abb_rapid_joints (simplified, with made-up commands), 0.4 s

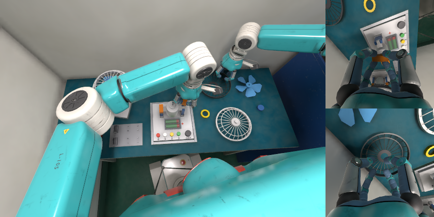R joints 64 55 -79 88 82 -70 -43, 485 -295 95, -1 1 -100, 0 100 1, 30, tips 0 -22 123, 21 0 123, 0 21 123, -21 0 123. L joints 73 8 -66 86 69 -98 100, 381 -51 183, 1 2 -100, -97 -22 -2, 20, tips 0 17 122, 17 0 122, 0 -17 122, -17 0 122. Torso joints 518. Base. Camera 168 91 694, 37 -9 -93, -29 -96 -2
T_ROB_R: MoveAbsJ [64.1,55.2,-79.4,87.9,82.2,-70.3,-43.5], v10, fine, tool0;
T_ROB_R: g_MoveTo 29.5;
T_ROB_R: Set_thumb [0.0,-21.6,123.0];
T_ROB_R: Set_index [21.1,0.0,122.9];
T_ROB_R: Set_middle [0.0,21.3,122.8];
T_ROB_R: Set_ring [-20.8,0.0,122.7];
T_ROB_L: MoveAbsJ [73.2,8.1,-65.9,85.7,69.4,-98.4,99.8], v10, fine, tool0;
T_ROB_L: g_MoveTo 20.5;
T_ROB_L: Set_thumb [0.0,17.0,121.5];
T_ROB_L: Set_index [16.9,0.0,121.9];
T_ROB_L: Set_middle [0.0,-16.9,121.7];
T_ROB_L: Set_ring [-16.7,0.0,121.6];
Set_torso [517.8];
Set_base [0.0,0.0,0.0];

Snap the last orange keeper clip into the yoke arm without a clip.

T_ROB_R: g_MoveTo 30.0;
T_ROB_R: Set_thumb [0.0,-22.0,123.1];
T_ROB_R: Set_index [21.3,0.0,123.1];
T_ROB_R: Set_middle [0.0,21.4,123.0];
T_ROB_R: Set_ring [-21.0,0.0,123.0];
T_ROB_L: MoveAbsJ [68.4,5.1,-67.8,80.3,63.3,-95.6,115.0], v150, fine, tool0;
T_ROB_L: g_MoveTo 5.7;
T_ROB_L: Set_thumb [0.0,-3.9,108.5];
T_ROB_L: Set_index [-15.1,-1.0,98.9];
T_ROB_L: Set_middle [0.0,14.9,98.8];
T_ROB_L: Set_ring [14.3,-1.0,99.6];
